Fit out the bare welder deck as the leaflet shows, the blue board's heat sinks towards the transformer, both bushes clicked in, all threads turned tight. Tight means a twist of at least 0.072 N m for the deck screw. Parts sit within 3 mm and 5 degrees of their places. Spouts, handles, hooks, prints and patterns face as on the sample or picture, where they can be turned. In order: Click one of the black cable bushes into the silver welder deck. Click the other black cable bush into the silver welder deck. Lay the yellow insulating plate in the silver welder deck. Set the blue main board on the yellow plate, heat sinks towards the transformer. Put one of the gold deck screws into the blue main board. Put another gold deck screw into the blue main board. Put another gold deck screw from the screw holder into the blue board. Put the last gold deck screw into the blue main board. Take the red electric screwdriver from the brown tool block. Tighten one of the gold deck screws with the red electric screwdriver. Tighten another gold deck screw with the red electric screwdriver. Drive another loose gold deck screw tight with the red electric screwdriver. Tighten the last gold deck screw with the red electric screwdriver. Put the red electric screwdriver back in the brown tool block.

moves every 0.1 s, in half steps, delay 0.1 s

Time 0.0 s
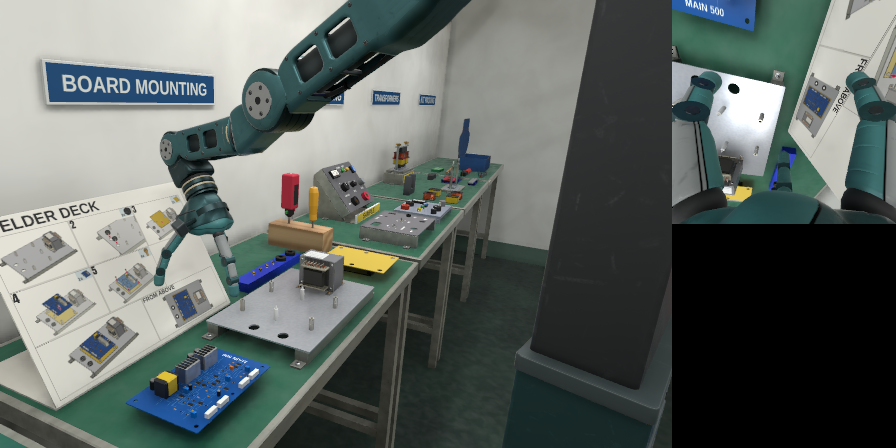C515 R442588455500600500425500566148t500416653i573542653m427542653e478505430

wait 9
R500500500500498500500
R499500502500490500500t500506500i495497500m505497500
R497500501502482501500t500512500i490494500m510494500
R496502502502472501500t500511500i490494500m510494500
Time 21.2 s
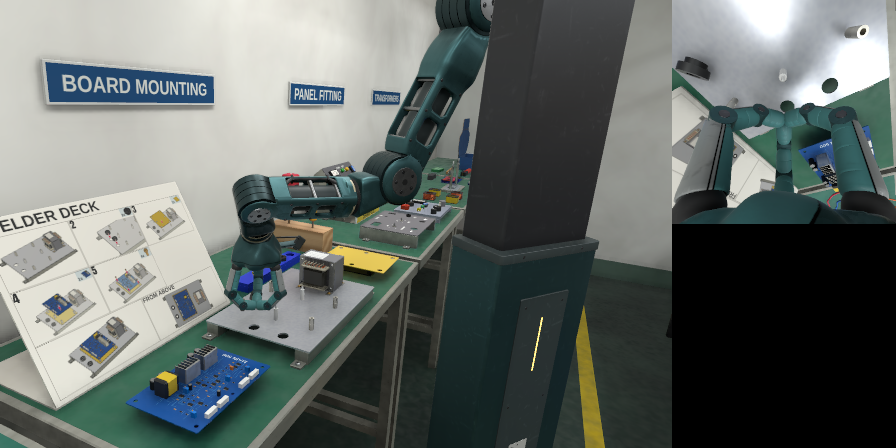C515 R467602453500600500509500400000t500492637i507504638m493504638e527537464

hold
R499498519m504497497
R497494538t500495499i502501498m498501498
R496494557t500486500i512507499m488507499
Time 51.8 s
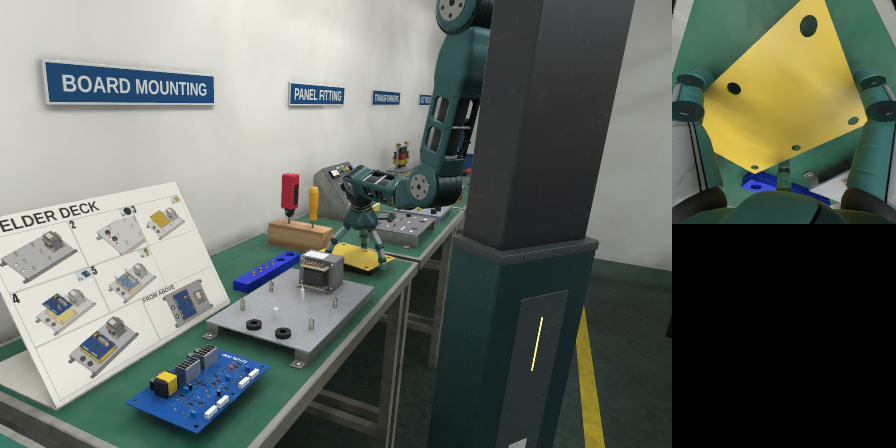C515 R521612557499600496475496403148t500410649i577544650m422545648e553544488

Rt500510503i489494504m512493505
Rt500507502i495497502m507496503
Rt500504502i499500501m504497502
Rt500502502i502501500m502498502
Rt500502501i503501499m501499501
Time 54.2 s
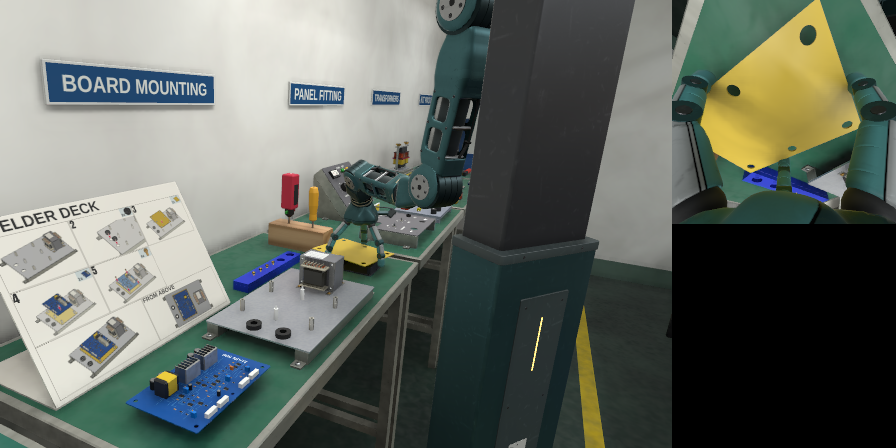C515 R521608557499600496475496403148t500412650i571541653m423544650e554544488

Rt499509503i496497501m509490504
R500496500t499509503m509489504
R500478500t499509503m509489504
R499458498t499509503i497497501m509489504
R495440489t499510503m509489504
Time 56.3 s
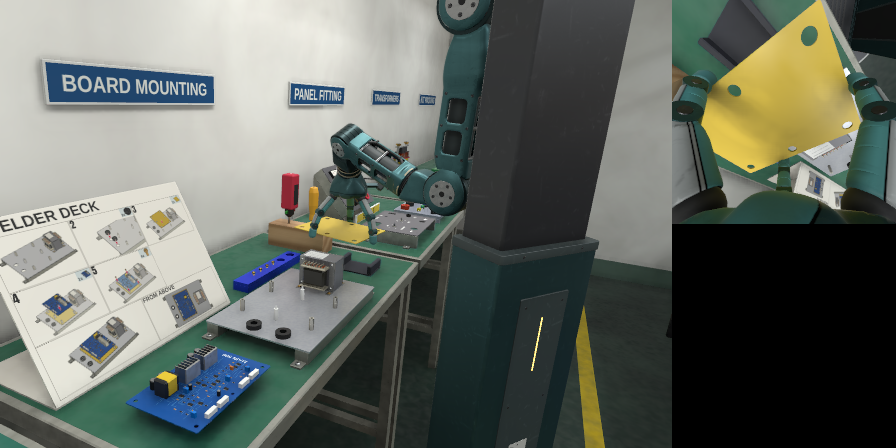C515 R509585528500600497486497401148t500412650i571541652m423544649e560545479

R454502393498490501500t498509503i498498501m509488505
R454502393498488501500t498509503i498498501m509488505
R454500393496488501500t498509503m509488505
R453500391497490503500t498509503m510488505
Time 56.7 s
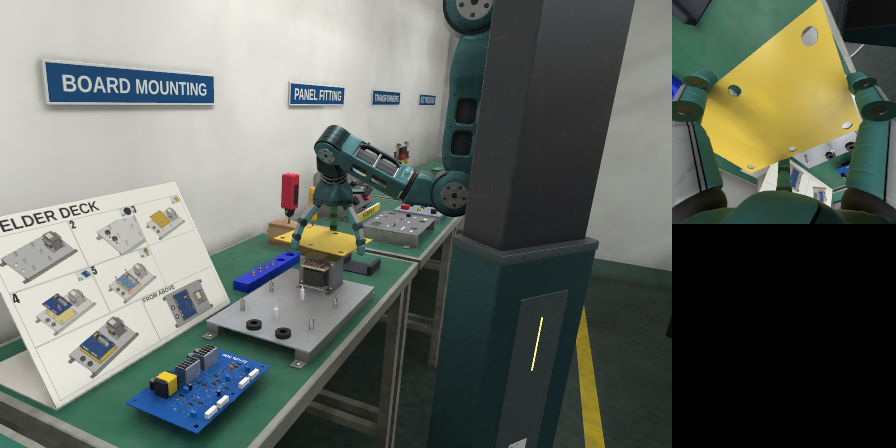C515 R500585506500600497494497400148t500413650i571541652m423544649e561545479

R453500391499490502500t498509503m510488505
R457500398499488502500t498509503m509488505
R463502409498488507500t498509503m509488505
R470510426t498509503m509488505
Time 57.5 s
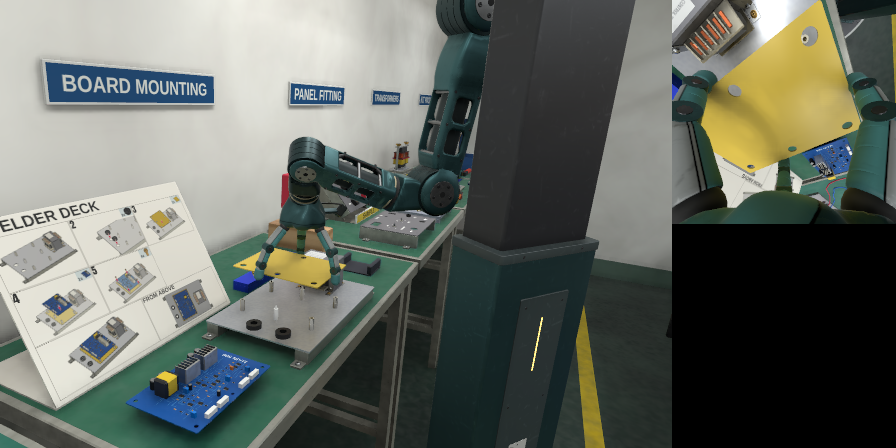C515 R485590471498600496505496400148t500413650i571541652m423544649e549544476

R500550500t498509503m510488505
R501534502t498509503m510488505
Rt498509503m510488505
R500502500t498509503m510488505
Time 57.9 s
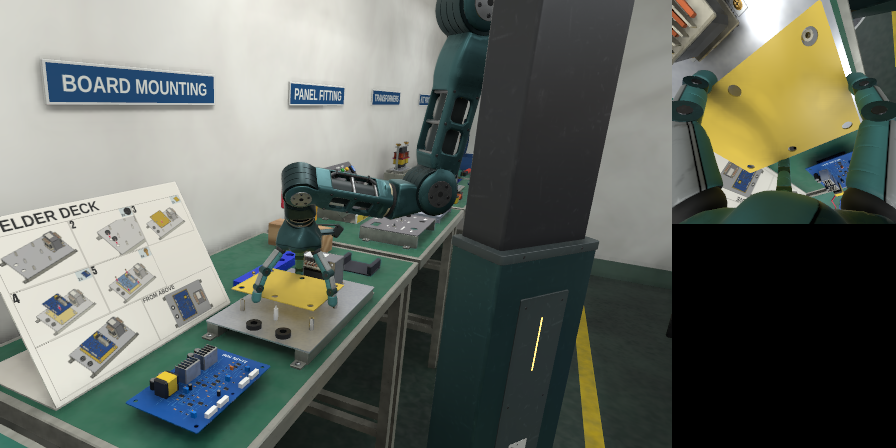C515 R485600470500600496503496400148t500413650i571541652m423544649e548544476

Rt498509503m510488505
Rt498509503m510488505
R503504497500498500500t498509503m510488505
R507512494t498509503m510488505
R507516494502498499500t498509503m510488505
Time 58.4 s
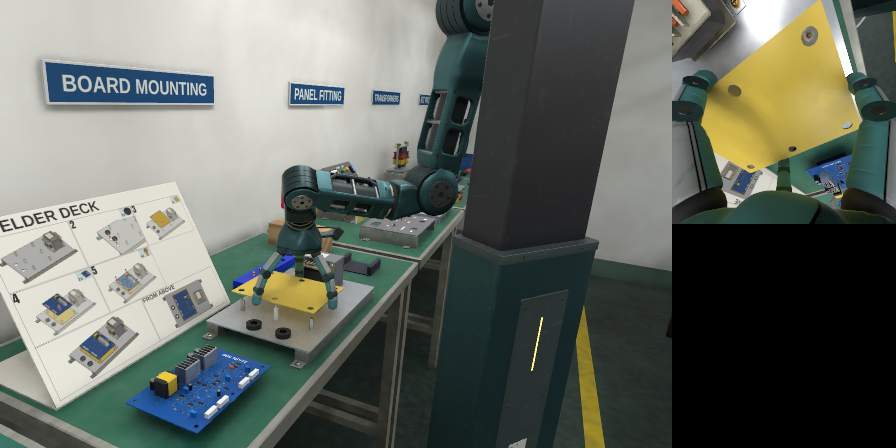C515 R485601470500600495504495400148t500413650i571541652m423544649e548544476

R503518497t498509503m510488505
R500512500t498509503m510488505
R500506500t498509503i498499501m510488505
Rt498509503m510488505
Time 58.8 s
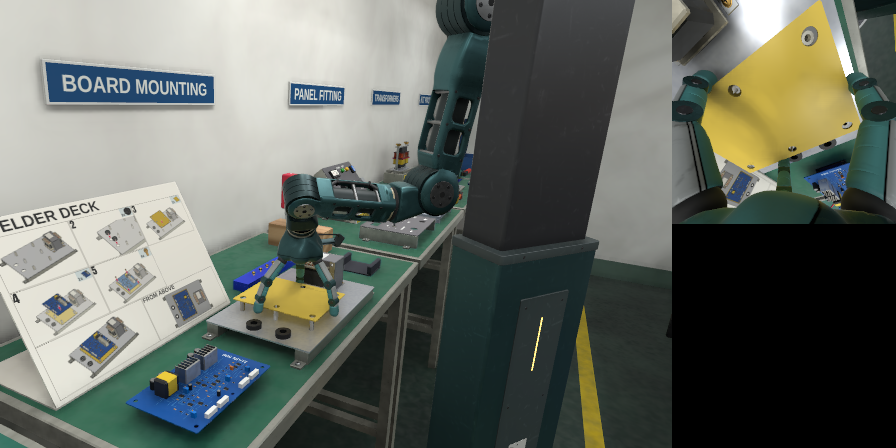C515 R486605469500600496504496400148t500413650i571541652m423544649e549544475

Rt498509503m510488505
Rt498509503m510488505
Rt498509503m510488505
R500500500t498509503m510488505
R498504501t498509503i498500500m510488505
R498506501t498509503i498500500m510488505
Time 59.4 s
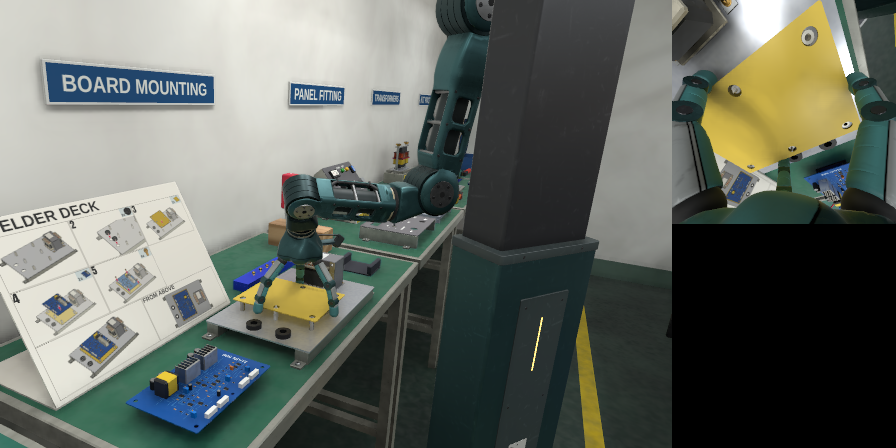C515 R486605469500600496504496400148t500413650i571541652m423544649e549544475

R500504500t498509503i498500501m510488505
Rt498509503i498500501m510488505
Rt498509503i497500501m510488505
Rt498509503i497500501m510488505
Rt498509503i497500501m510488505
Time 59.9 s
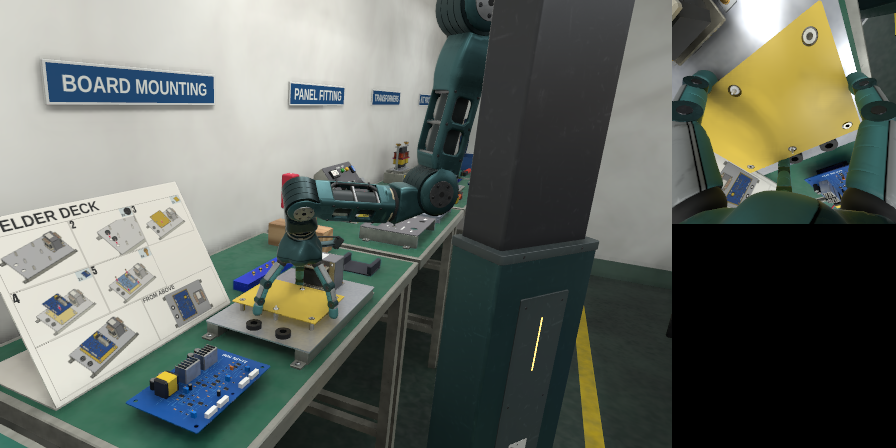C515 R485606469500600496504496400148t500413650i571541652m423544649e548544475

R500502500t498509503i498500500m510487505
R500506500502500499500t498509503i498500500m510487505
R500510500504500499500t498509503i498500500m510488505
R500510500506500498500t498509503i498500501m510488505
R499506498t498509503i497500501m510488505
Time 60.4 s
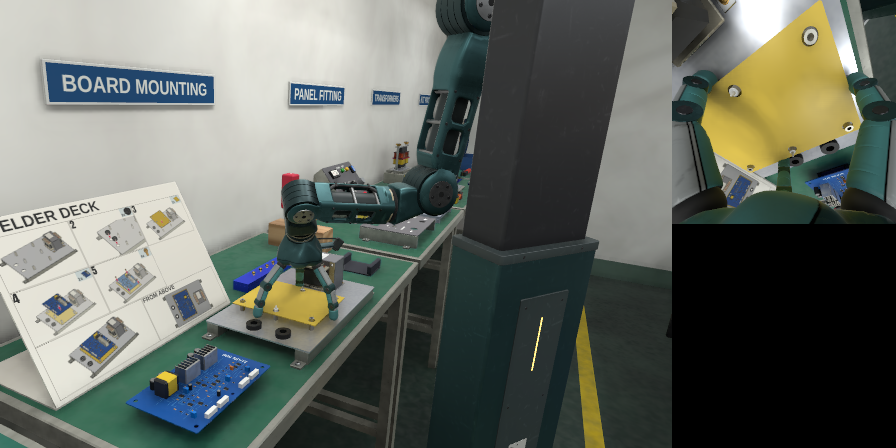C515 R486607469501600498504498400148t500413650i571541652m423544649e548544475

R497502497t498509503i497500501m510488505
R499500496t498509503i497500501m510488505
R499500498t498509503i497500501m510487505
Rt498509503i498500501m511487505
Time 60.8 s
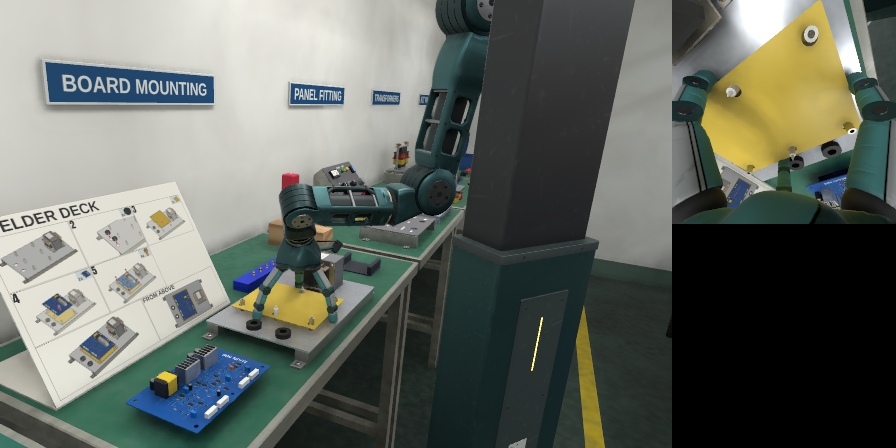C515 R485608469501600499504499400148t500412650i571541652m423544649e547544475

Rt498509503i498500501m510487505
Rt498509503i497500500m509488504
Rt500501500i507504497m493504496
hold
Rt500501500i507504496
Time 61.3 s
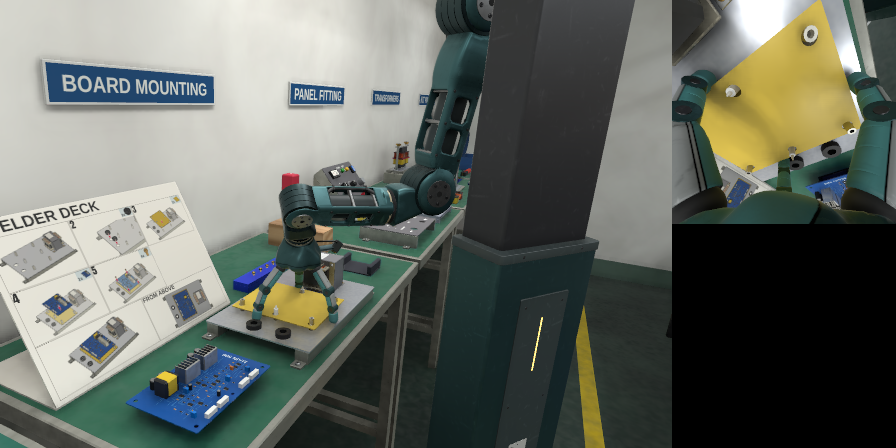C515 R485608469501600499504499400148t500411649i575543651m421546648e547544475

R499500498i505503497m495503497
R499500498502498499500i505503497m498501499
Rt500501501i503502499
Ri501501499m501500500
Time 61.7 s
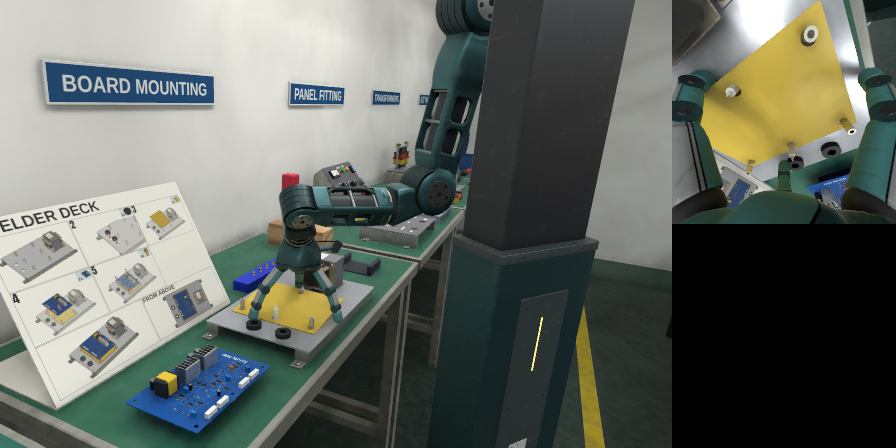C515 R485608469501600500504500400148t500411649i582547647m415549645e547544474

hold
Rm502499501
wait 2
R500500500
R501500502
Rm500500501
R502500501m499500500
R503500503
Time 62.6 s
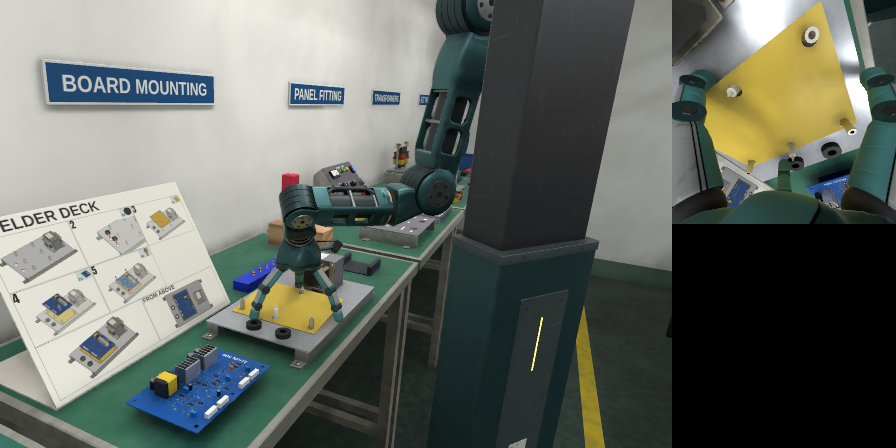C515 R485608469501600500504500400148t500411650i582547647m417548646e547544474

hold
hold
R501500502m499500500
R501500504i500500501
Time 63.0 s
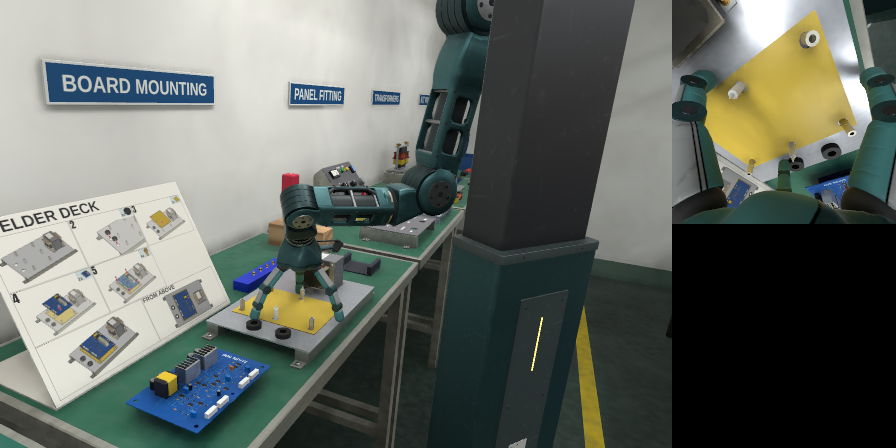C515 R486608469501600500505500400148t500412650i582547647m416548646e547544475

R501500504
R501500504
R501498504i501500500
hold
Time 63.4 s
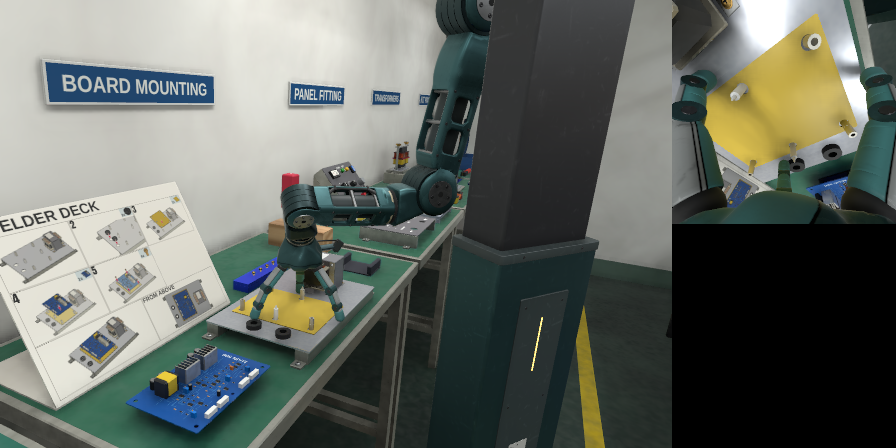C515 R486608470501600500505500400148t500412650i582548647m416549646e548544475

R501500502
hold
hold
R499478498t500494497i498499500m503498501
R498456494t500491495i501500498m500500499
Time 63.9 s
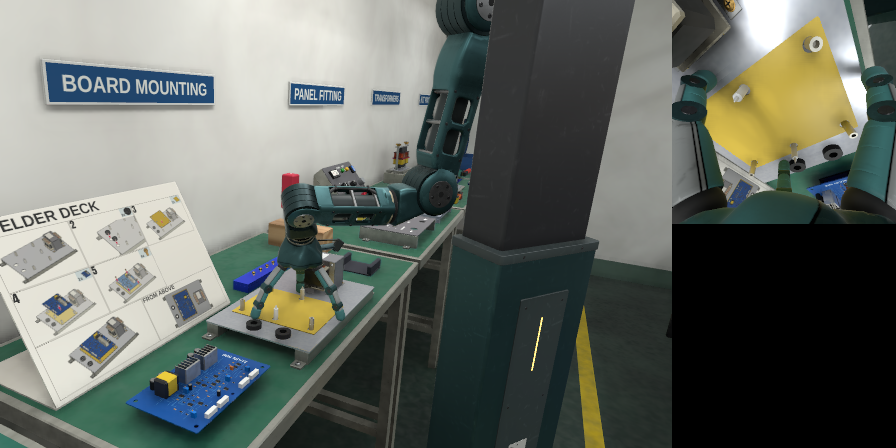C515 R486608471501600500505500400148t500412650i583548647m416549646e548544475

R494450487500494500500
R491458476498488501500
R483472463498476501500
R478486452500468500500
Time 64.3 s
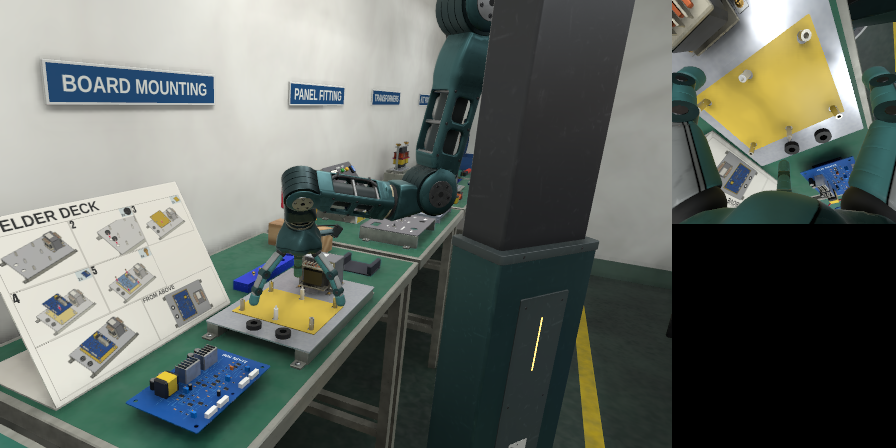C515 R485599468501600500509499400148t500404645i584548645m416549645e547544474

R474498447500464500500
R474502447498462501500
R474502447498462501500
R476502449498462501500
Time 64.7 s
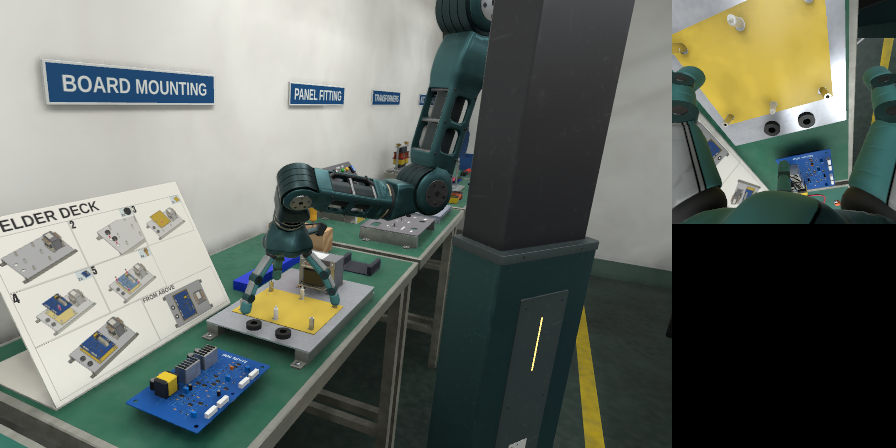C515 R480597457501600499534499406148t500403645i584548645m416549645e544543471

R476502447498462501500
R476504447498462501500
R473502445498462501500
R474502447498462501500
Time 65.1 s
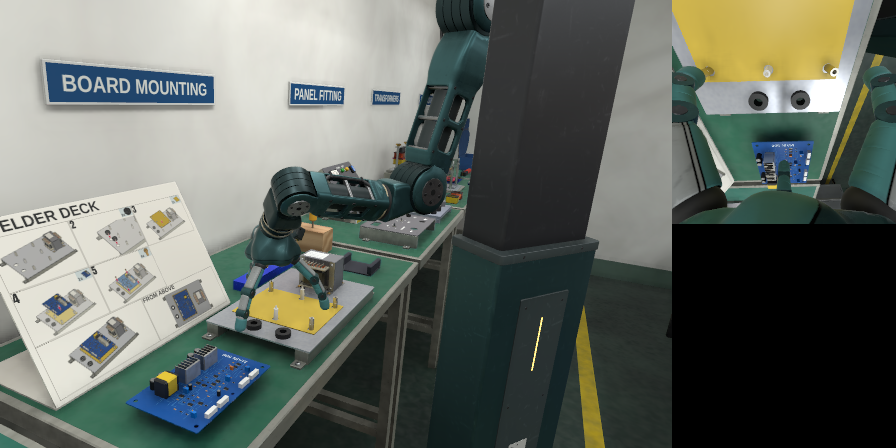C515 R474598446501600499559499419148t500403645i584549645m416549645e540542467

R474502447498464501500
R476502447498464501500
R476502447498462501500
R474502447498462501500
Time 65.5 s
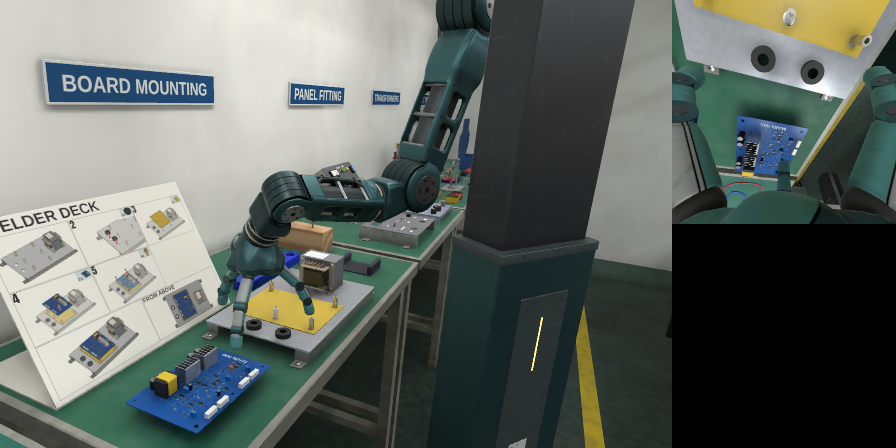C515 R469599434502600499579498439148t500403645i584549645m416549645e536540462

R474502447498462501500
R474502447498464501500
R474502447498464501500
R476502449498462501500
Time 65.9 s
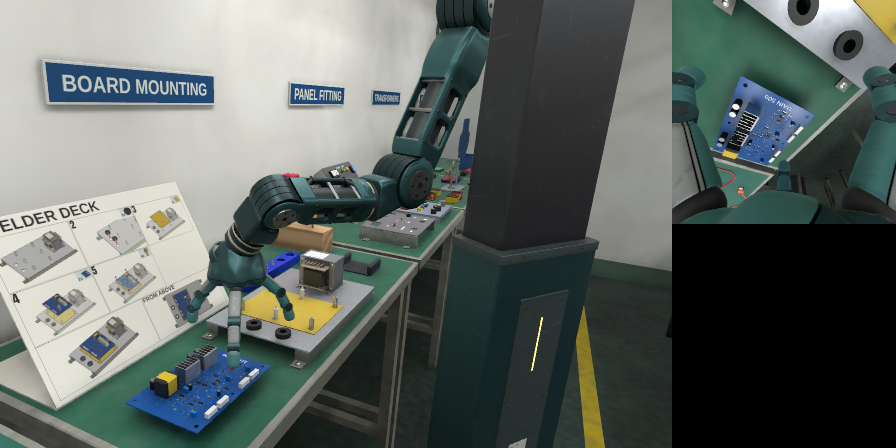C515 R463599423502600499593497463148t500403645i584549645m416549645e531537457

R476502449498462501500
R477502450498466501500
R482500461498474501500
R488500472500480500500
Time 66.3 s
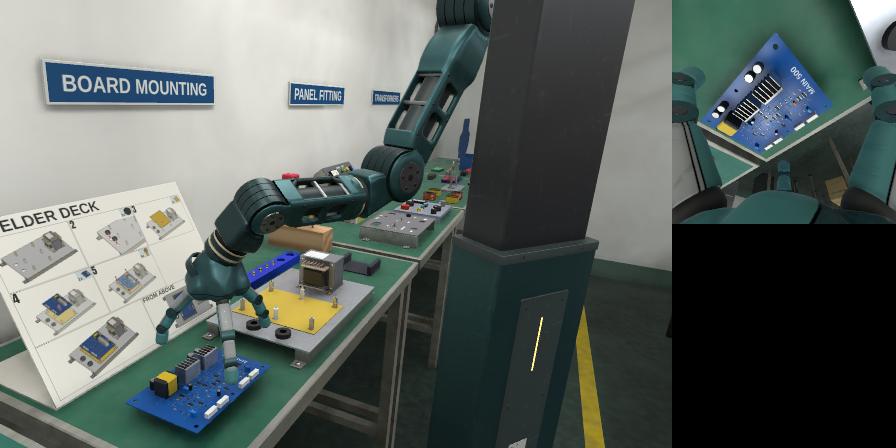C515 R458600412503600499599497490148t500403645i584549645m416549645e525533452

R492500488500490500500
hold
R501500502
hold
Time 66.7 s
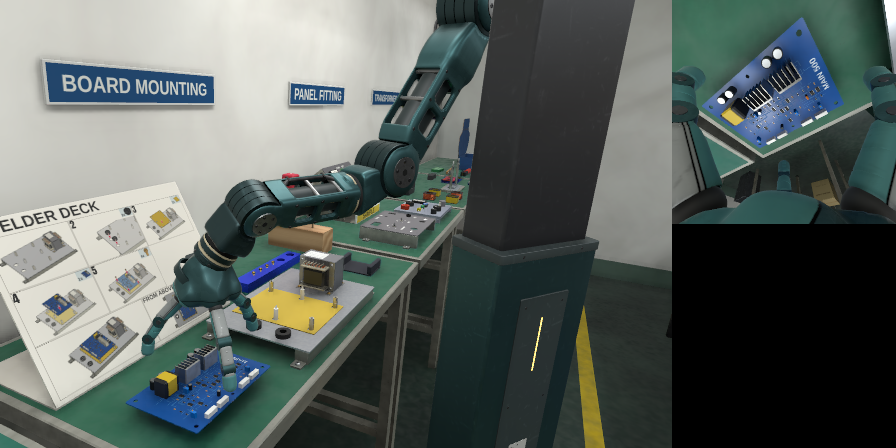C515 R456600408503600499600497499148t500403645i584549645m416549645e523531450

R500504500t500504502i496498502m504498502
R499518498t500506503i494497503m506496503
R499532498t500503502i497498502m503498502
R500544500t500502501i497498502m503498502
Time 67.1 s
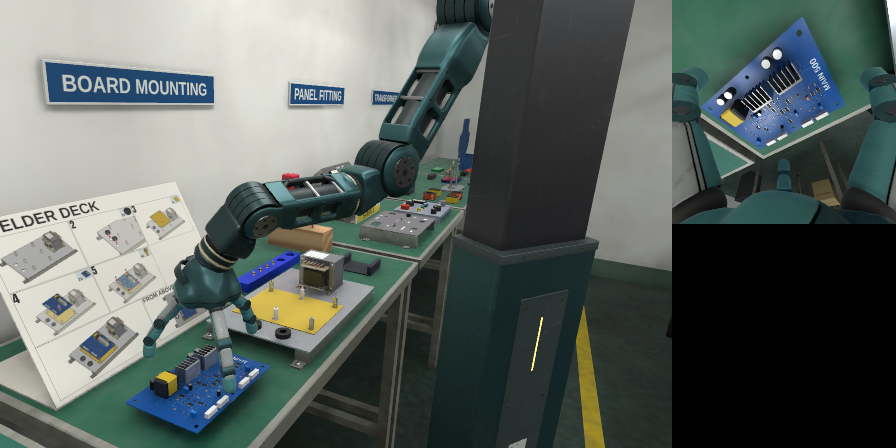C515 R456601408503600499600497498148t500407647i581547647m419547646e523530449

R500548500498500501500t500505502i493496504m507496504
R500542500t500499500i501501500m499500500
R500530500
R500516500
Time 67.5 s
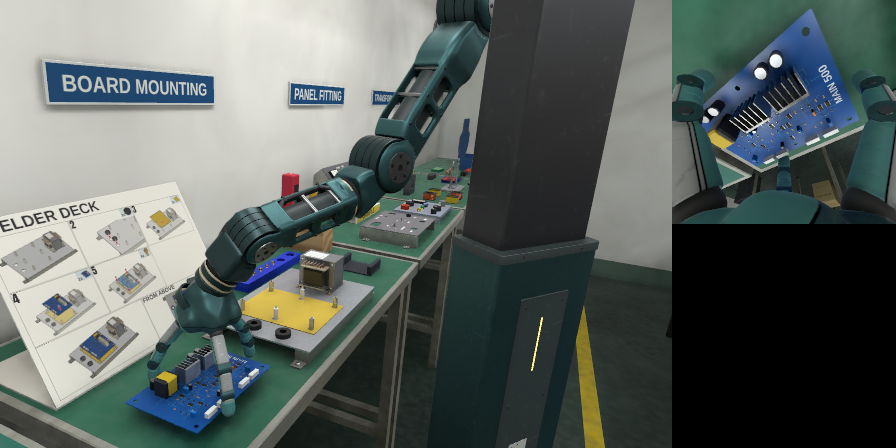C515 R456611408503600498600497499148t500410649i577544650m423544649e520528447

hold
hold
hold
Rt500504502i496498502m502499502
Rt500506503i495497503m504498503
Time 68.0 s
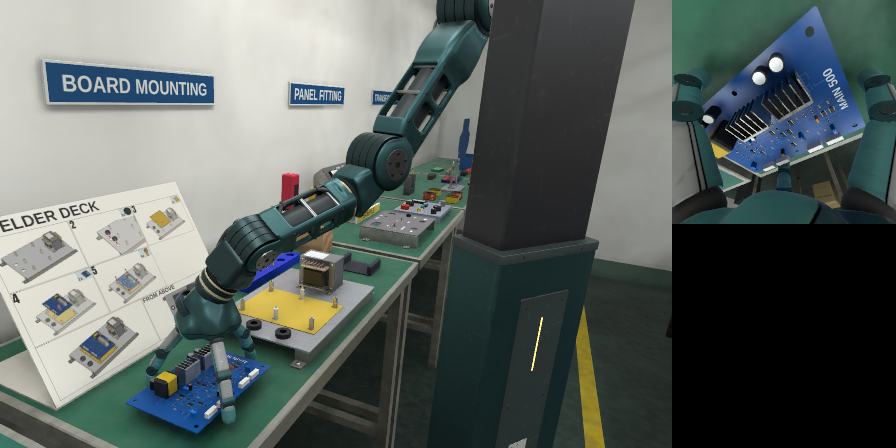C515 R456613408503600498600497499148t500407648i580546648m420546648e519527447

Rt500505503i495497503m505497503
Rt500503502i496498503m506497504
Rt500502501i497498502m505497502
Rt500502501i497498501
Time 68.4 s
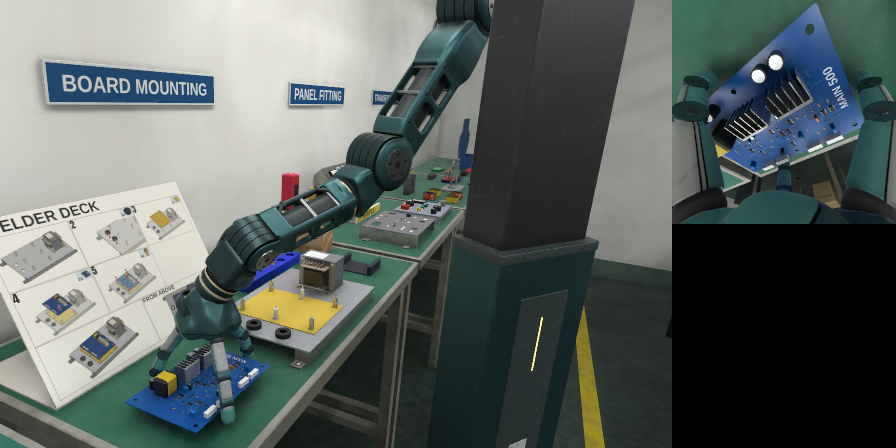C515 R456613408503600498600497499148t500413651i575543651m424544651e519527447

Rt500503501
Ri495497502m505497502
Rt500508502i487493505m513492505
Rt500513503i482489505m520489506
Rt500509502i490494503m513492504
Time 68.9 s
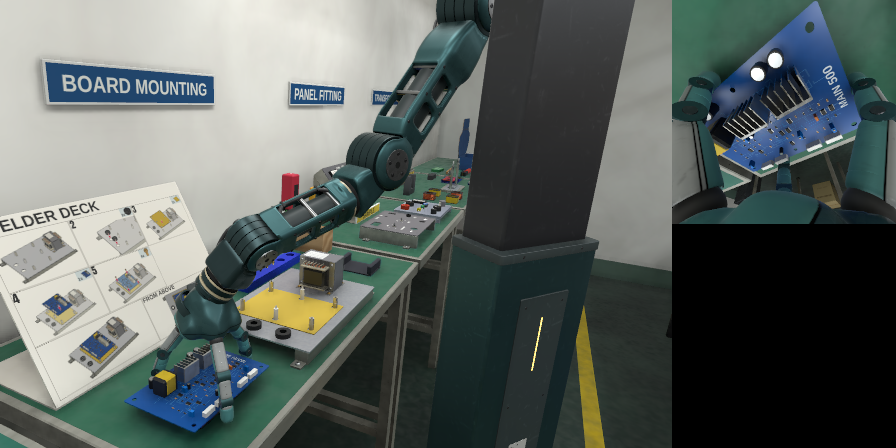C515 R456613408503600498600497499148t500415652i570540653m429541653e519527447

Rt500505502i499499501m507495503
Rt500503502i505502499m504497502
Rt500502501i506503498m501498501
Rt500502501i505502498m500498500
Rt500504501i499499500m501497501
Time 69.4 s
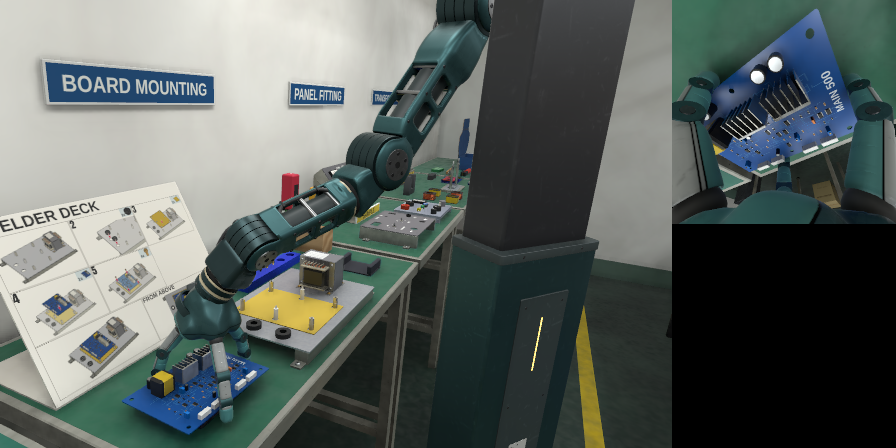C515 R456613408503600498600497499148t500414651i569540654m429541653e519527447

Rt500509503i490494503m509492503
Rt500515504i482489505m518487505
Rt500516504i482490504m521485505
Ri486492503m520486505
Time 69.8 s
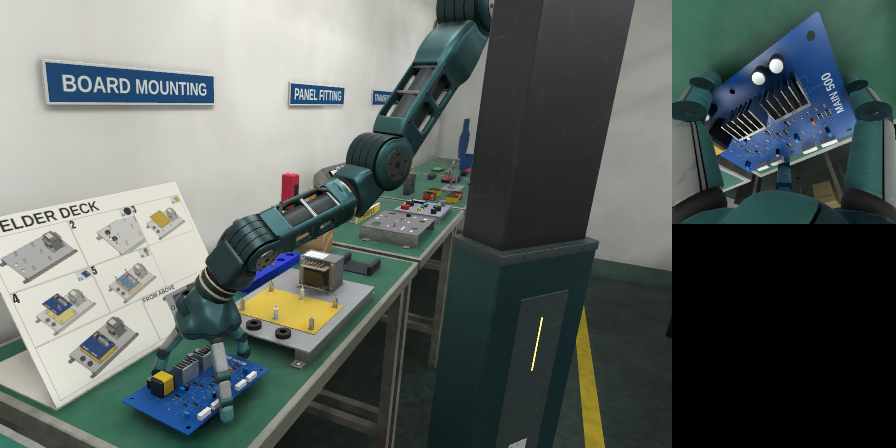C515 R456613408503600498600497499143t500416652i564537655m430541653e519527447

Rt500516504i489493502m519485505
Rt500515504i490494502m519485505
Rm519485505
Rt499515504m518485505
R502498499t499515504i491494502m518484505
R502496499t499515504i491494502m518484505
R500492500t499516504i491494502m518483505
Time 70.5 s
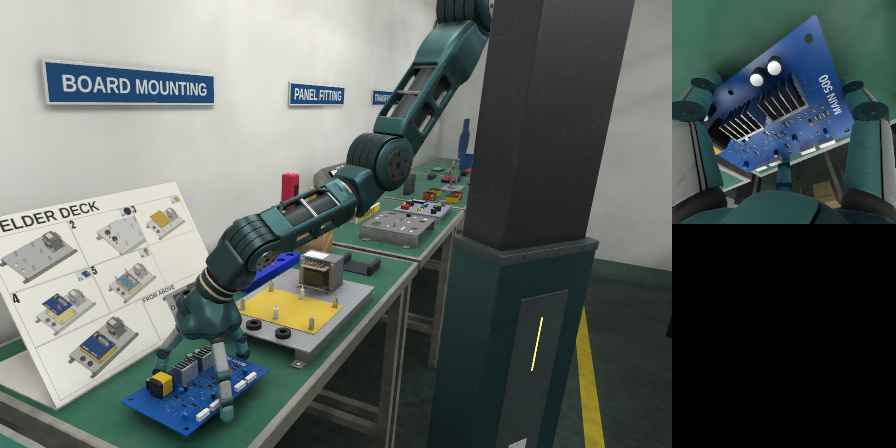C515 R457613408503600498600497498140t500416652i562536656m430540653e519528447

R500488500t499516504i491494502m518483505
Rt499516504i491494502m517483505
Rt499516504i491494502m517482505
R500498500t499516504i491493502m517482505
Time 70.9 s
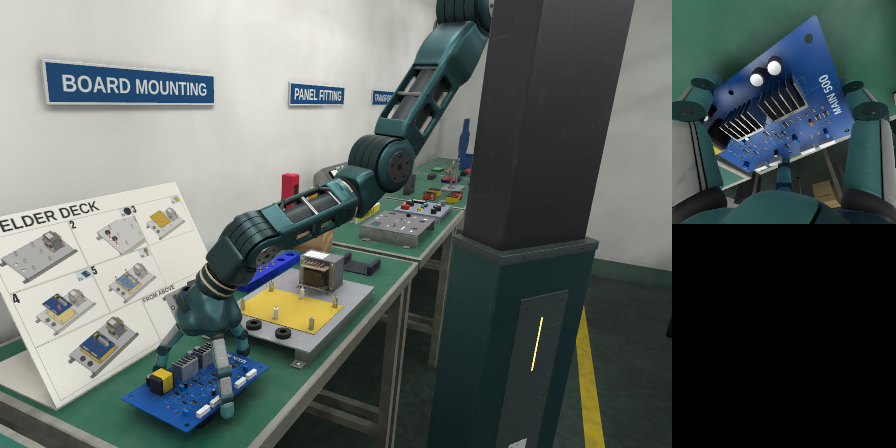C515 R457611408503600498600497499140t500417652i562536656m430540653e520528447

Rt499516504i492494502m517482505
R498494501t499516504i492494502m517481505
R498476501t499516504i492494502m516481505
R501454502500502500500t498516504i492494502m516481505
R504444507500512500500t498516504i493494502m516481505
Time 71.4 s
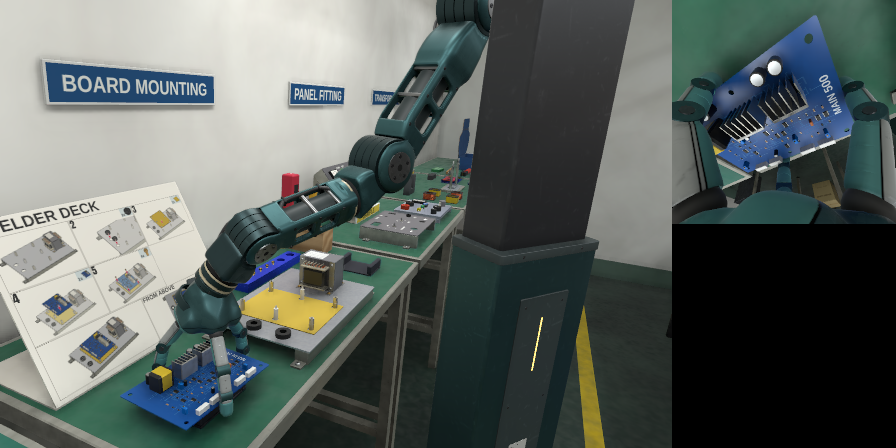C515 R456609408503600498600497498140t500417652i562536656m430540653e521529448

R508446514500524500500t498516504i493494502m516481505
R514454527500534500500t498516504i493494502m516481505
R520464540500538500500t498516504i493494502m516480505
R523478550502540499500t498516504i493494502m516480505
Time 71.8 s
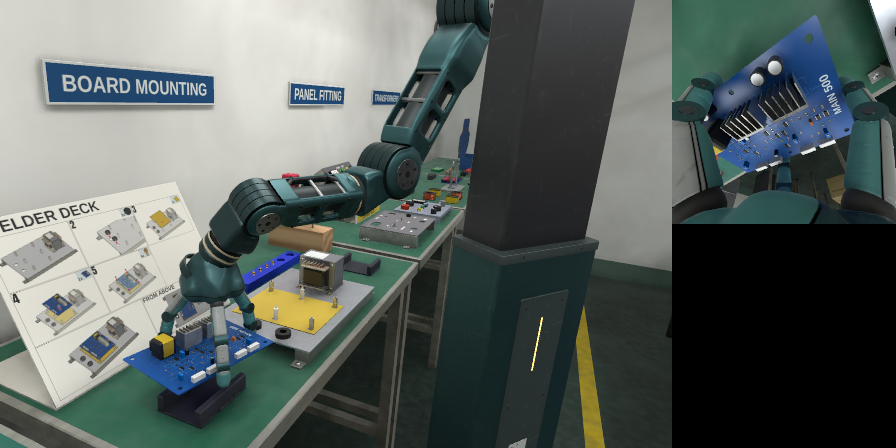C515 R458598411503600497598497483141t500417652i563536656m430540653e525532451

R527488555502540499500t498516505i494494502m516480505
R527494557500540500500t498516505i494494502m516480505
R527498555500538500500t498516505i494494502m516480505
R527500555502538499500t498517504i494494502m516480505
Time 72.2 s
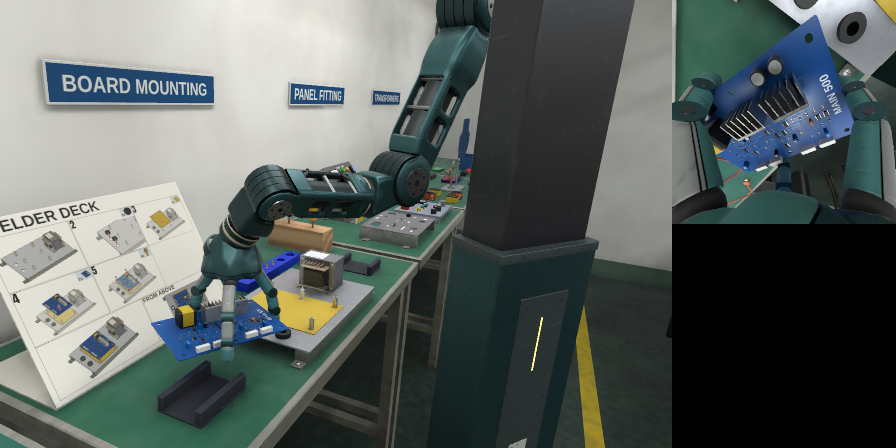C515 R463595422502600497589497455141t500416652i563536656m430540653e530536457

R527498555502538499500t498517504i494494502m516479505
R528498554500540500500t498517504i495494501m515479505
R528500554500540500500t498516504i495494501m515479505
R527500557502538499500t498516504i495494501m516479505
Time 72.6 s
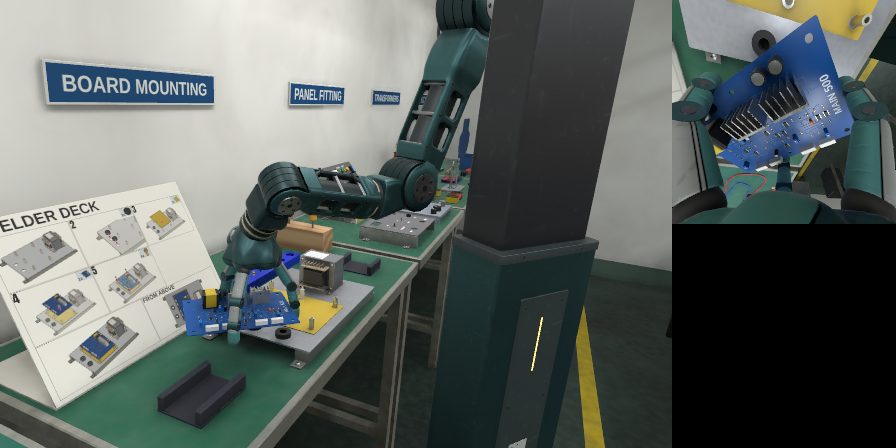C515 R469595434501600496572497431141t500417652i563536656m430540653e535540462

R527498555502538499500t498516504i495495502m516479505
R527498557500538500500t498517504i496495502m516479505
R527498555500538500500t498517505i496494502m516479505
R527498555502540499500t498516504i495494501m516479504
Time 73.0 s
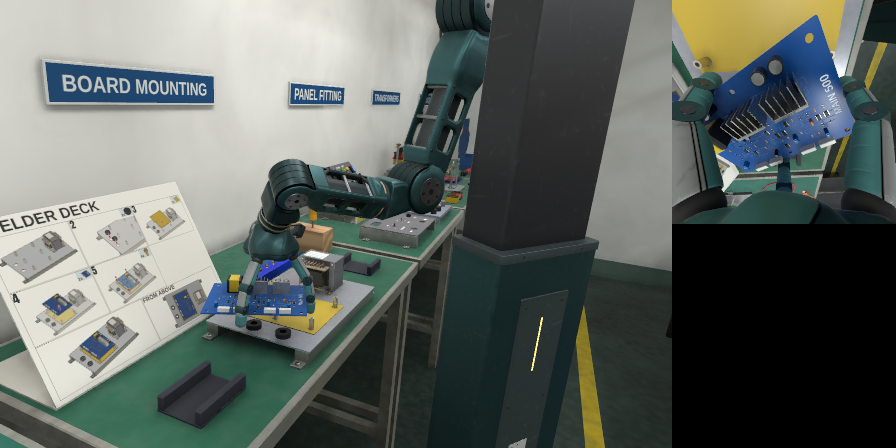C515 R475595446500600496550497413142t500417652i564537656m430540653e540542467

R528498554502540499500t498517504i495494501m516479505
R528500554500538500500t498517504i496494501m516480505
R527502555500536500500t498517504i496494501m515480505
R527504555502530499500t498517505i496494502m516480505
